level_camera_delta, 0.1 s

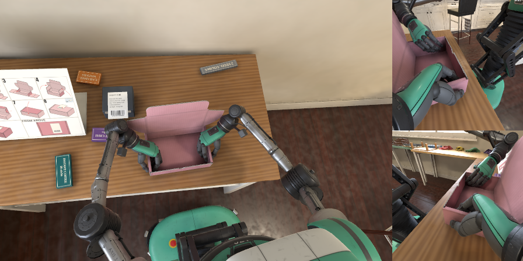R 183 1066 250, 4 81 -58, -97 -10 -20, 5, tips 19 34 124, 23 54 126, 3 53 126, -13 53 121, -28 54 108. L -42 1067 197, 7 81 -58, -99 -1 -13, 6, tips 16 -36 123, 21 -57 124, 4 -57 124, -12 -57 120, -28 -59 108. Base. Camera 1105, 12 94 32, 99 -13 0

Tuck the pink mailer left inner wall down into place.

R506519496489502496502t500499499i500501499m500501500r500503500l500503500 L498517494489498499502t500501500i500499500m500497500r500497500l500497500 B500500500
